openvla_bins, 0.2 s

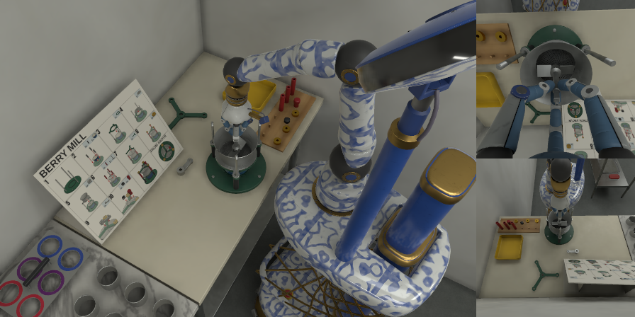R -6 -77 1323, -2 59 81, -87 39 -30, 6, tips 0 -10 146, 10 6 146, -10 6 146. Base. Camera 1222, 1 -58 -82

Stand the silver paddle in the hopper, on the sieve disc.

128 132 133 128 128 128 0 128 128 128 128 128 128 128 128 128 128 128 128
